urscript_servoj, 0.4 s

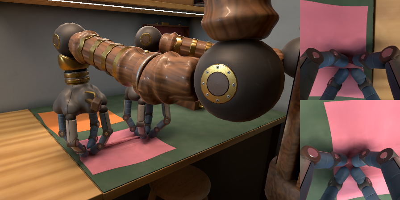R joints -36 7 -13 93 8 -100 0, 389 154 14, -10 6 -99, 63 77 -1, 16, tips 0 -21 174, 17 0 173, 0 15 173, -15 0 173. L joints 13 -16 6 116 4 -106 -56, 362 339 13, -9 -8 -99, -78 62 2, 17, tips 0 20 174, 17 0 173, 0 -16 173, -16 0 173. Torso joints 529. Base. Camera -223 471 324, 85 -46 -28, -47 -88 3
servoj([-0.6295, 0.1146, -0.2340, 1.6268, 0.1480, -1.7522, 0.0050]) # right
rq_move(234) # right
set_thumb([0.000, -0.021, 0.174]) # right
set_index([0.017, 0.000, 0.173]) # right
set_middle([0.000, 0.015, 0.173]) # right
set_ring([-0.015, 0.000, 0.173]) # right
servoj([0.2303, -0.2867, 0.1059, 2.0254, 0.0747, -1.8464, -0.9843]) # left
rq_move(233) # left
set_thumb([0.000, 0.020, 0.174]) # left
set_index([0.017, 0.000, 0.173]) # left
set_middle([0.000, -0.016, 0.173]) # left
set_ring([-0.016, 0.000, 0.173]) # left
set_torso([0.529])
set_base([0.000, 0.000, 0.0000])

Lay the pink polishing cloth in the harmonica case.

servoj([-0.6284, 0.1140, -0.2335, 1.6225, 0.1447, -1.7445, 0.0010]) # right
rq_move(245) # right
set_thumb([0.000, -0.017, 0.175]) # right
set_index([0.012, 0.000, 0.172]) # right
set_middle([0.000, 0.012, 0.172]) # right
set_ring([-0.011, 0.000, 0.172]) # right
servoj([0.2311, -0.2860, 0.1075, 2.0198, 0.0780, -1.8366, -0.9890]) # left
rq_move(239) # left
set_thumb([0.000, 0.017, 0.174]) # left
set_index([0.015, 0.000, 0.172]) # left
set_middle([0.000, -0.014, 0.173]) # left
set_ring([-0.015, 0.000, 0.173]) # left
set_base([0.000, 0.000, 0.0001])
